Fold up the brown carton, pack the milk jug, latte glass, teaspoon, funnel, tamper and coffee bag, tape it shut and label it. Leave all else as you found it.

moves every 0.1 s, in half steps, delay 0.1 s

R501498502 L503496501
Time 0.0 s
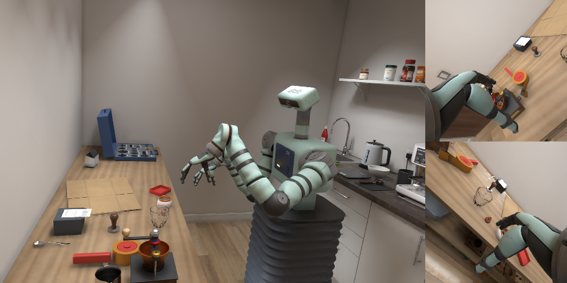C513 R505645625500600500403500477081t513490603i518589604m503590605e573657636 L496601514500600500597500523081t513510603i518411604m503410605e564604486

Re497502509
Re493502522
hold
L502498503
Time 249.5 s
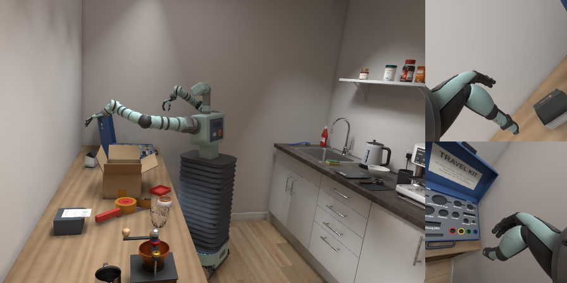C513 R409589919500600500412500547034t512516604i518562605m503562605e482576952 L305613777483598497598517514081t513512603i517410604m504409605e399589744

B513483483
B507490490
hold
hold
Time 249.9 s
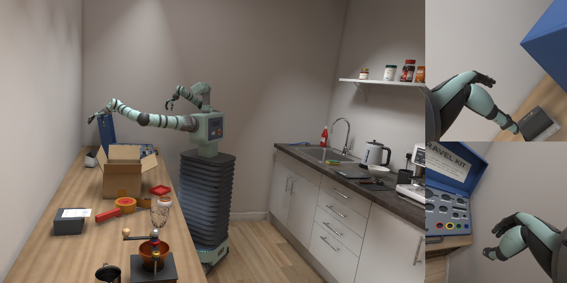C513 R412589929500600500414500551034t512516604i518562605m503562605e485576959 L302612791483598498598518510081t513512603i517410604m504409605e395589754

hold
hold
hold
R503500508
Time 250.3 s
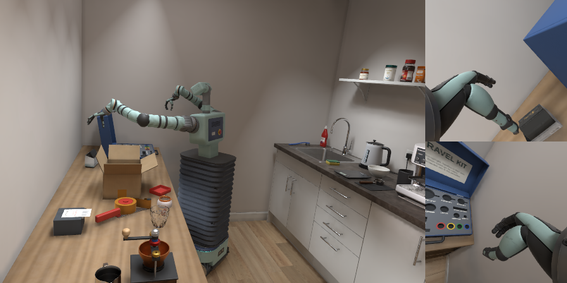C513 R412589927500600500414500550034t512516604i518562605m503562605e485577959 L302613789483598498598517510081t513512603i517410604m504409605e395589754

hold
hold
hold
hold
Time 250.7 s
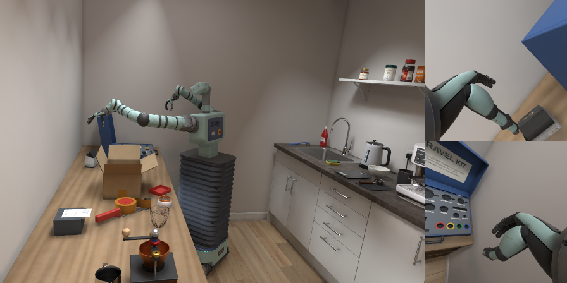C513 R412589928500600500414500550034t512516604i518562605m503562605e485577959 L302613789483598498598518510081t513512603i517410604m504409605e395589754

L491522484
L481548469
L484564472
L490572482
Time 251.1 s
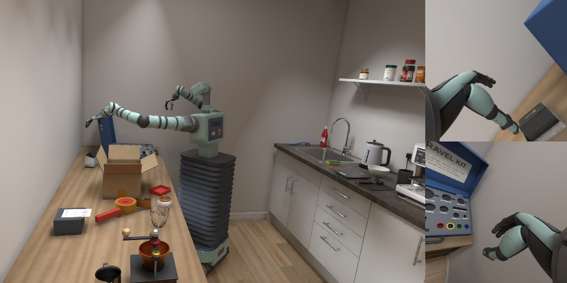C513 R412589928500600500414500550034t512516604i518562605m503562605e485577959 L299623784483599498598517510081t513512603i517410604m504409605e395593753

L496576491
L501576497
L504570499
L504558499
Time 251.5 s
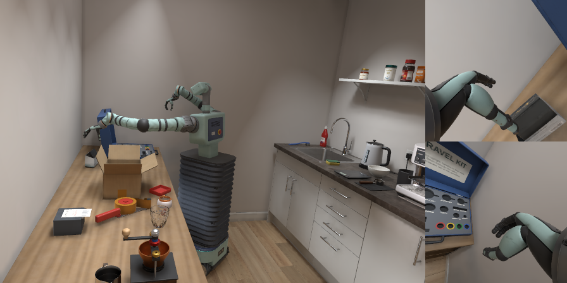C513 R412589928500600500414500550034t512516604i518562605m503562605e485577959 L298640783483598498598517510081t513512603i517410604m504409605e396600753

L503540501
L503524501
L504508499
L506500501
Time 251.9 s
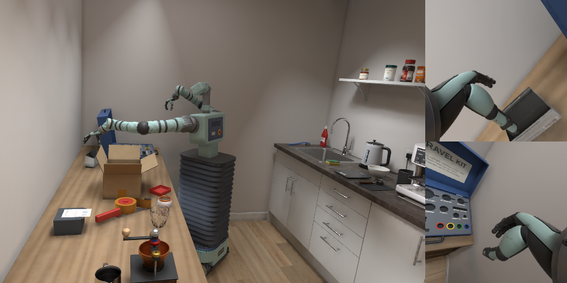C513 R412589928500600500414500550034t512516604i518562605m503562605e485577959 L298647783483598498598517510081t513512603i517410604m504409605e396603753

hold
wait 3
L503494501
L506492501
hold
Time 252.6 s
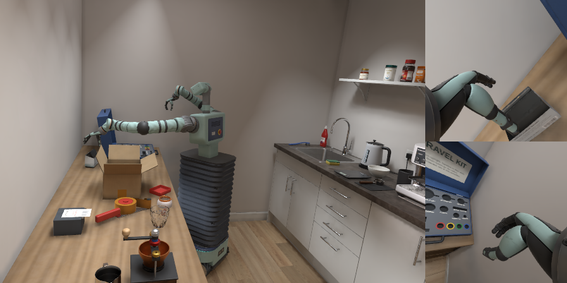C513 R412589928500600500414500550034t512516604i518562605m503562605e485577959 L298647783483598498598517510081t513512603i517410604m504409605e396603753

hold
L503496501
hold
L504512502
L506540501
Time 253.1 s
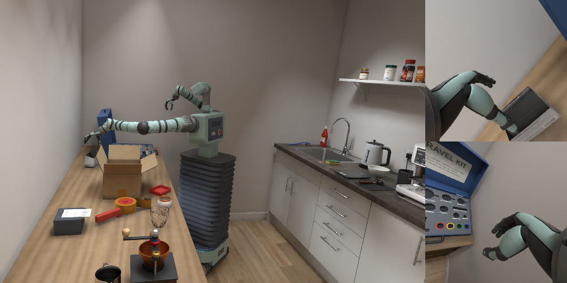C513 R412589928500600500414500550034t512516604i518562605m503562605e485577959 L298647783483598498598518510081t513512603i517410604m504409605e396603753

L506560501
L507566503
L507562503
L506554501
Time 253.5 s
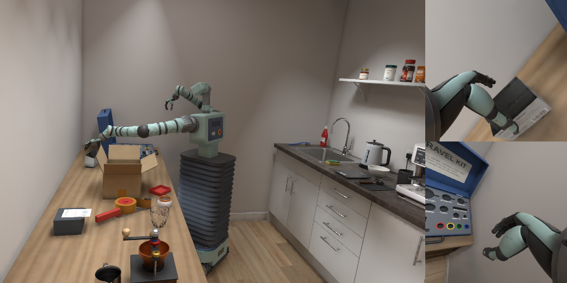C513 R412589928500600500414500550034t512516604i518562605m503562605e485577959 L299663783483598498598517510081t513512603i517410604m504409605e396610754

L507548503
L506538501e497516514
L504524499
hold
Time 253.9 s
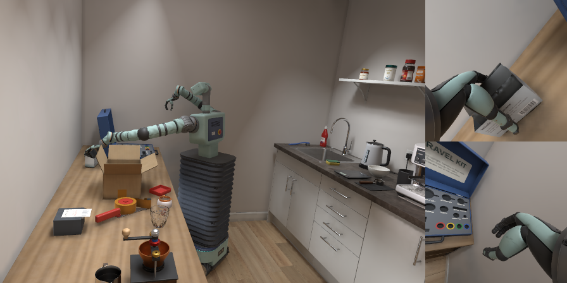C513 R412589928500600500414500550034t512516604i518562605m503562605e485577959 L299672783483598498598518510081t513512603i517409603m504409605e396614756

hold
Li501501500
hold
Lt500495502i500505502m500505501
Li500504502
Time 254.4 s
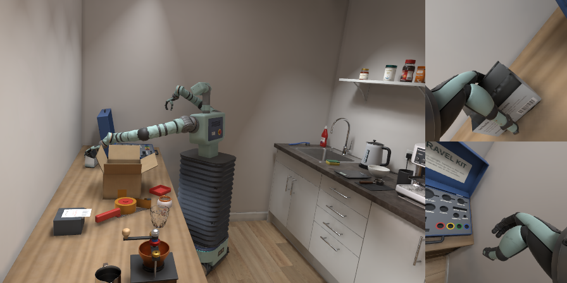C513 R412589928500600500414500550034t512516604i518562605m503562605e485577959 L299673783483598498598518510081t513512603i518410604m504409605e396614756

hold
Lt500496501i500504501m500505500
Lt500494500i500504500
Li500503500m500504500
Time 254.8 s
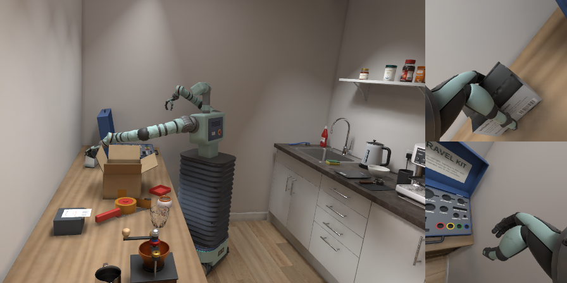C513 R412589928500600500414500550034t512516604i518562605m503562605e485577959 L299673783483598498598518510077t513506605i518416606m504416605e396614756

Lt499496500i500500499m500505500
Lt499496500i500499499
Lt500495500i500498499m500505500
Li500498499m500505500
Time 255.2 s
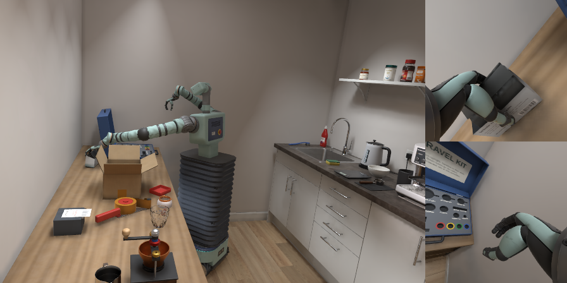C513 R412589928500600500414500550034t512516604i518562605m503562605e485577959 L299673783483598498598518510067t512500605i518420607m504421605e396614756

Lt500496500i500493498m500505500
Lt500495500m500505500
Lm500505500
Lt500496500m500505500
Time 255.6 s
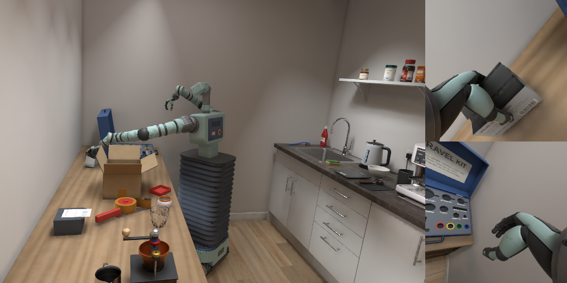C513 R412589928500600500414500550034t512516604i518562605m503562605e485577959 L299673783483598498598518510062t513496605i518416606m504425605e396614756

Lt500496500m500505500
Lt500496500m500505500
Lt500496500m500505500
Lt500496500m500505500
Lm500506499
Lt500496500
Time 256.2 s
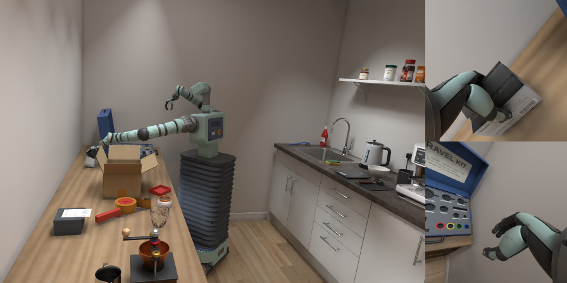C513 R412589928500600500414500550034t512516604i518562605m503562605e485577959 L299673783483598498598517510056t513491605i518415605m504430606e396614756

Lm500506499
hold
Lt500496500m500505500
Lm500505500
Lm500505500
Lt500501500m500501500
Lt500497499i500501500m500502499
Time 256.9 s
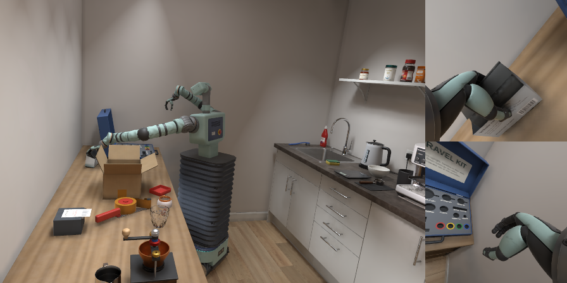C513 R412589928500600500414500550034t512516604i518562605m503562605e485577959 L299673783483598498598518510054t513490605i518414605m504433606e396614756

Lt500492499i500504501m500504499
Lt500488499i500505502m500506499
Li500503501
L504492502t500491499i500503500m500506499
L504482502t500492499i500503500m500506499
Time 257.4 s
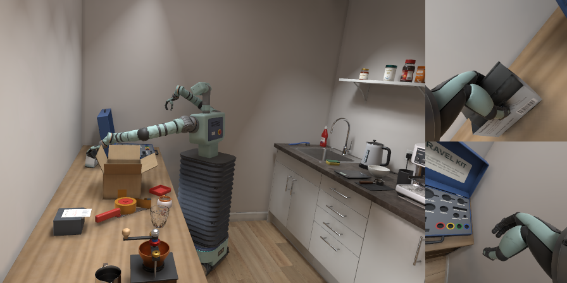C513 R412589928500600500414500550034t512516604i518562605m503562605e485577959 L299673783483598498598517510045t513484604i517420607m503433606e396614756

L503474501i500503500m500506499
L503470501t500492499i500502500m500507499
L504466499i500502500
L506458501t500492499i500502500
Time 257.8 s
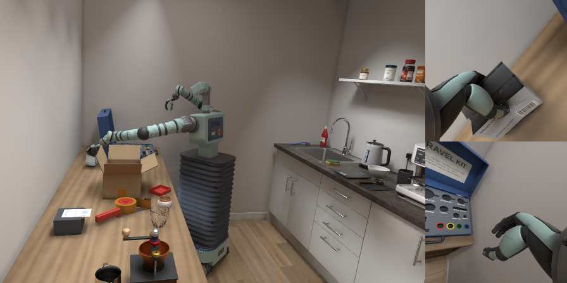C513 R412589928500600500414500550034t512516604i518562605m503562605e485577959 L299668783483598498598517510041t514483604i517423607m503435606e396612755

L506442501500504500500m501506499
L506422501500508500500t500492499i500502500m501507499
L506404501500510500500t500492498
L506394501500510500500
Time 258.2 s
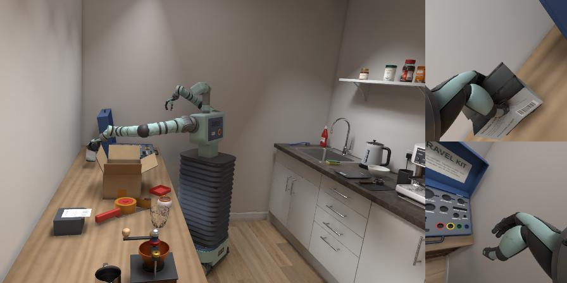C513 R412589928500600500414500550034t512516604i518562605m503562605e485577959 L300655783483598499598517506038t514481604i517425607m504437606e397604751

L506388501500510500500t500492498i500502499m500507498
L507386503500512500500
L508388502500512500500m500507498
L507388500500510500500t499491498i500501500m500508498
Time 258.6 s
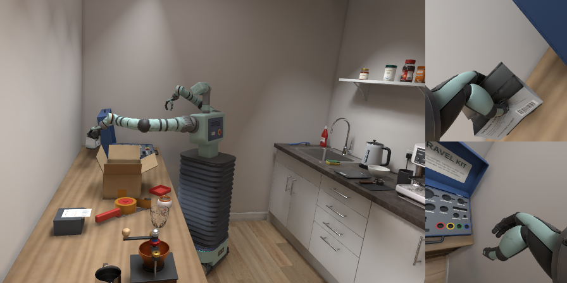C513 R412589928500600500414500550034t512516604i518562605m503562605e485577959 L300634784482598500598518499035t514480604i517427606m504438606e398597749

L506388501500510500500i500502500
L507390503500510500500
L508388502500510500500
L508388502500510500500
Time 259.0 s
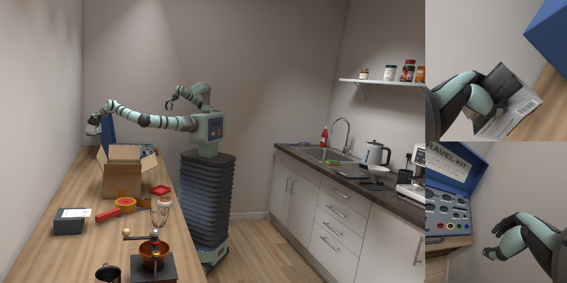C513 R412589928500600500414500550034t512516604i518562605m503562605e485577959 L301607784483599502598517490032t514479604i517429606m503440606e396587752

L508390502500512500500t500492499
L512394504500512500500m500507499
Re499502498 L527406508501510502500t500492499i500501500e497460521
L548428513498510501500t500491498i500502500m500508498e513468491
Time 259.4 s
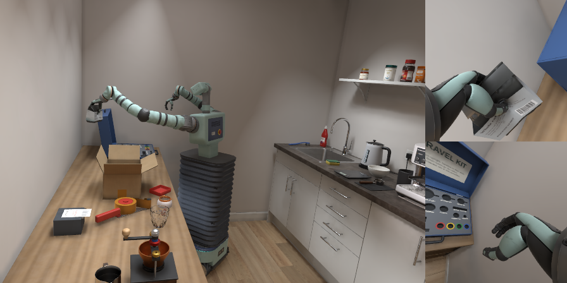C513 R412589928500600500414500550034t512516604i518562605m503562605e485577959 L303584785484599504597517481031t514478604i517429606m503440606e395578758

L570454517498512501500e524488464
L592474524501512502500t500491498i500503500m501508498e537494441
L601496528500512500500m501508498
L601508528502512499500t500491498
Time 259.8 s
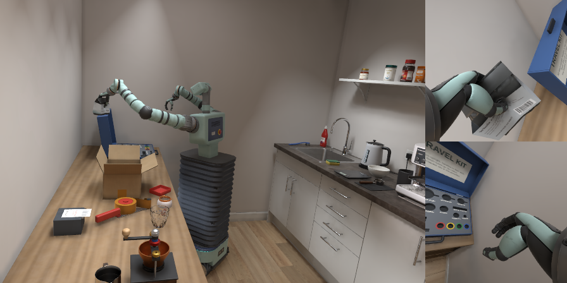C513 R412589928500600500414500550034t512516604i518562605m503562605e485576959 L319576789482598505594519473028t514477604i517430606m503441606e404575745

L594528528501512497500t500490498i500502500m500508498
L583550526501512497500m500508498
L571570522502512496500i500502500m500508498
L563580518501512497500t499490498i500503500m501509498
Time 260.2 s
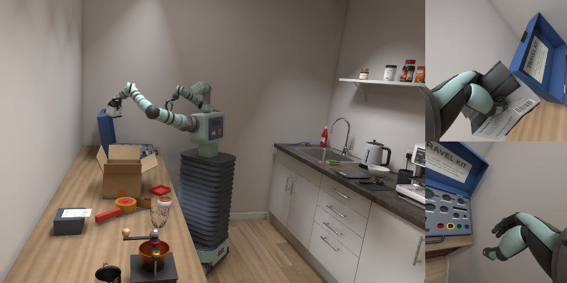C513 R412589928500600500414500550034t512516604i518562605m503562605e485576959 L338585795483598506592518465026t514476604i517431606m503442606e418570734

L562586516501512497500e553474478
L562588516502512499500i500503499
L548566513502510499500t499489497i500503499m500509497
L525528507m500510497
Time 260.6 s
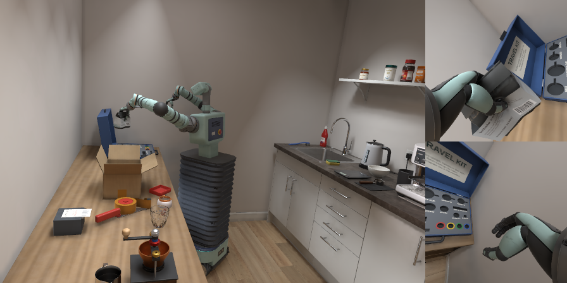C513 R412589928500600500414500550034t512516604i518562605m503562605e485576959 L350604799483598507588518457023t514475604i517434605m504444607e429564730

Li500502500
Lt500489497
L504496499
Li500502500
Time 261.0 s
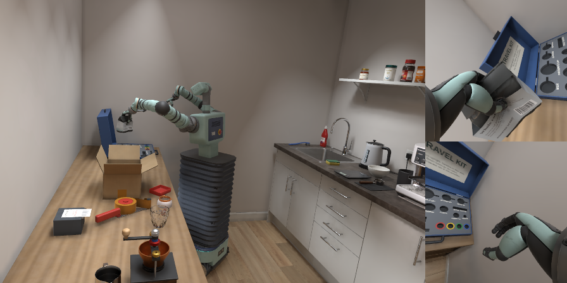C513 R412589928500600500414500550034t512516604i518562605m503562605e485576959 L351606799484598508588518456021t514474604i517435605m503445607e429564730

Lm500509497
hold
hold
Lt500489497i500502500m501509497 B499501503
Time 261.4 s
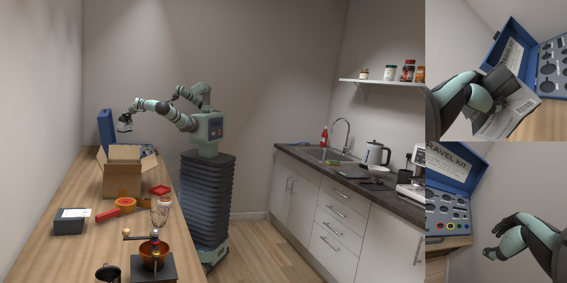C513 R412589928500600500414500550034t512516604i518562605m503562605e485576959 L352606799484598508588517456019t514473604i517436605m503446607e429564730

B496506515
B491514532
Lm501509497 B487521547
Lt499490497i500502499 B484525556
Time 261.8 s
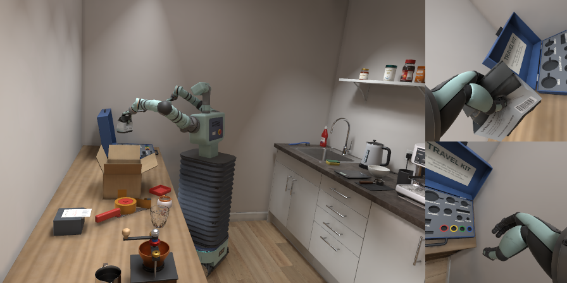C513 R406590919500600499410500544034t512516604i518562605m503562605e475576950 L355606786484599506591517462017t515471604i517436605m503447607e440564718

B483526558
B485523552
B489518540
Lm500508497 B494510524
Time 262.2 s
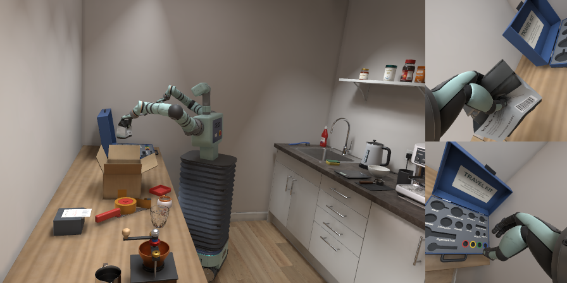C513 R396589887500600501405500530034t512516604i518562605m503562605e461576936 L365607749483598505596518476016t515471604i517437605m504448607e456564700

hold
hold
hold
hold
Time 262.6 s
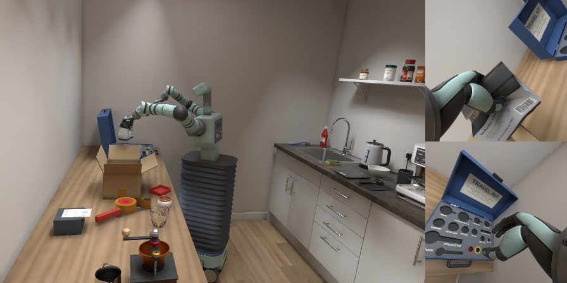C513 R393590883500600500404500526034t512516604i518562605m503562605e456577931 L368606743483598503596517480016t515471604i517437604m503448606e461564696

hold
hold
hold
hold
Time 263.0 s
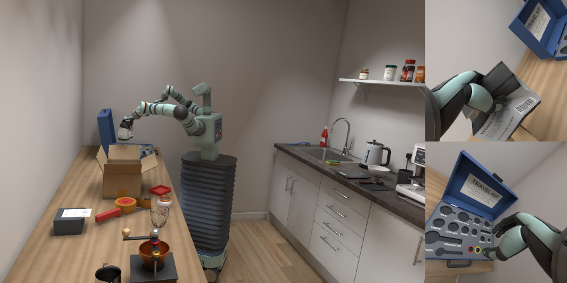C513 R394589881500600500404500526034t512516604i518562605m503562605e456576931 L369606741483598504596518480016t515471604i517437604m503448606e461564696

hold
hold
hold
hold
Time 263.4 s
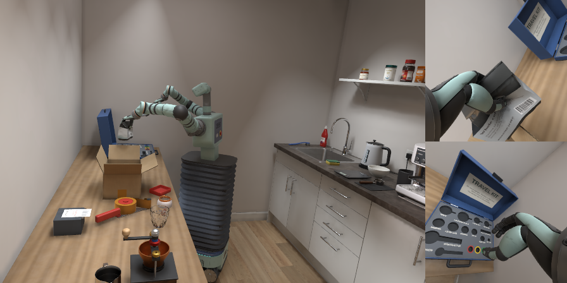C513 R393589882500600500404500526034t512516604i518562605m503562605e456577931 L368606742483598504596517480016t515471604i517437604m503448606e461564696

hold
hold
hold
L506490462500494500500
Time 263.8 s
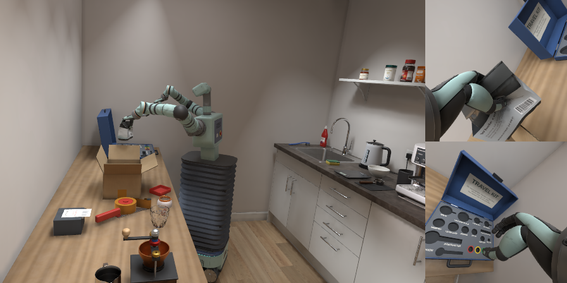C513 R394589882500600500404500526034t512516604i518562605m503562605e456576931 L369606742483598504596517480016t515471604i517437604m503448606e461564696

L509486421500488500500
L510490406500486500500
L510494406498484501500
L508502409498484501500
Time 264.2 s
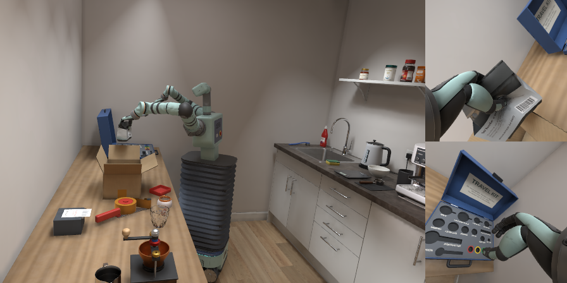C513 R394589882500600500404500526034t512516604i518562605m503562605e456576931 L370605725483598503598517489015t515470604i517437604m503448606e471559697

L508510412500486500500
L507520415499486498500
L506530416497484499500
L507536418498484501500
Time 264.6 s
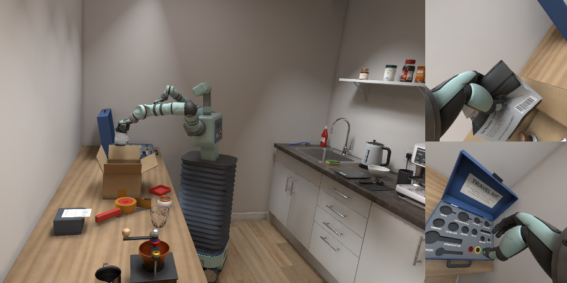C513 R393589882500600500404500526034t512516604i518562605m503562605e456577931 L371609707483599501599517498015t515470604i517437604m503448606e474558697

L510538418498486501500
L510538418500486500500
L508538419500484500500
L508538419497484499500
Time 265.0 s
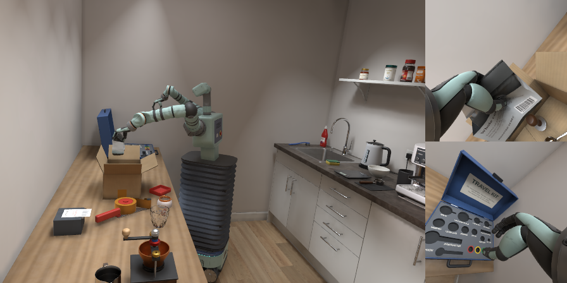C513 R394589882500600500404500526034t512516604i518562605m503562605e456577931 L373619686483598499598517511015t515470604i517437604m503448606e473561696

L509538421497486499500
L507532429498488501500
L506526442498488501500
L506518459
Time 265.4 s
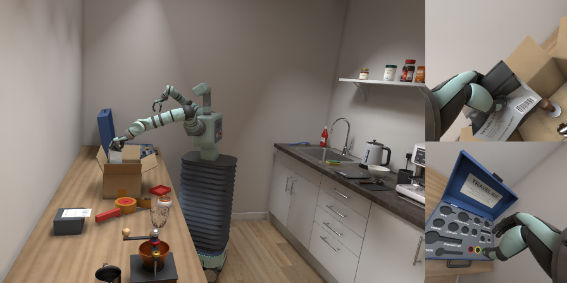C513 R393589882500600500404500526034t512516604i518562605m503562605e456577931 L374628669483598497596518521015t515470604i517437604m503448606e470565694

L505510475499496498500
L504500488500496500500
hold
hold
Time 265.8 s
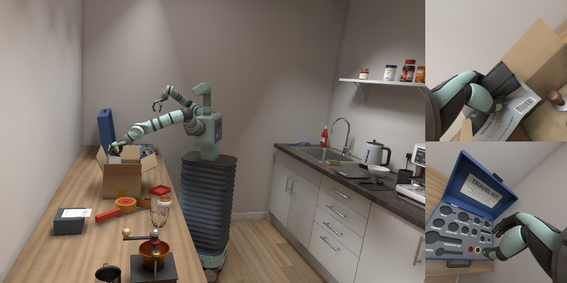C513 R393589882500600500404500526034t512516604i518562605m503562605e456577931 L374631664483598496595517524015t515470604i517437604m503448606e469566693

hold
hold
L501496504 B500501501
L496496512 B499502503
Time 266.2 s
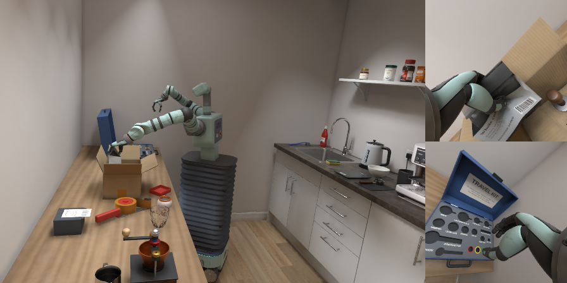C513 R393589882500600500404500526034t512516604i518562605m503562605e456577931 L374631664483598496595517524015t515470604i517437604m503448606e469566693

L491494523500502500500 B498504505
L487494531500504500500 B498507507
L482494537500506500500 B498509510
L478498542500506500500 B497510512
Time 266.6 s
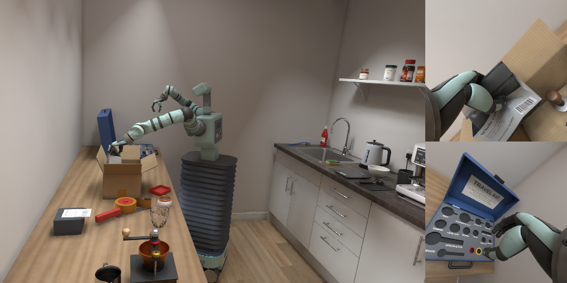C513 R393589878500600500403500525034t512516604i518562605m503562605e454576927 L374631665483599496595517524015t515470604i517437604m503448606e469565690

L475496551500506500500 B496511514
L472494558501506502500 B496513515
L472494562501506502500 B496514516
L471494564500506500500 B496514516
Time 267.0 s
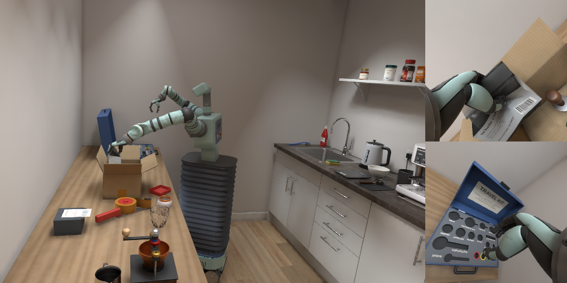C513 R390589867500600500402500520034t512516604i518562605m503562605e449576918 L374631665483599496596517524015t515470604i517437604m503448606e472566683

L468494563500508500500 B495514517
L468494566501508502500 B495515517
L471494564501506502500 B496514516
L472494558498506501500 B496513515
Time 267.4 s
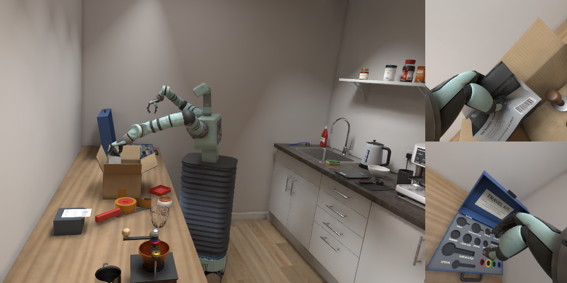C513 R388589854500600500401500515034t512516604i518562605m503562605e444576909 L374631665483599496596517524015t515470604i517437604m503448606e474569674

L472494555498506501500 B496512515
L479494551500506500500 B497511513
L482494541 B497509511
L487496533500504500500 B498507508
